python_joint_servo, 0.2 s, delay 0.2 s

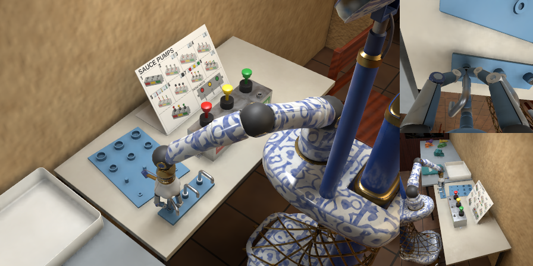R joints -79 60 -36 83 42 51 140, 363 447 847, 0 0 -100, -36 -93 0, 7, tips 0 -11 147, 9 5 147, -12 7 146. Torso joints 580. Base. Camera -317 1070 2153, 45 -53 -72, -77 -64 -1
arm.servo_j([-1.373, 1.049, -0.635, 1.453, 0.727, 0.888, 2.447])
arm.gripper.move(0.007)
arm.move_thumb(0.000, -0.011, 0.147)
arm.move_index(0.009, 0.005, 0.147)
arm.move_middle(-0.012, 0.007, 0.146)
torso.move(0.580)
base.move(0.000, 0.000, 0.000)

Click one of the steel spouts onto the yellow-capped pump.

arm.servo_j([-1.361, 1.046, -0.628, 1.452, 0.733, 0.893, 2.436])
arm.gripper.move(0.000)
arm.move_thumb(0.000, -0.005, 0.144)
arm.move_index(0.000, 0.000, 0.142)
arm.move_middle(-0.006, 0.003, 0.143)
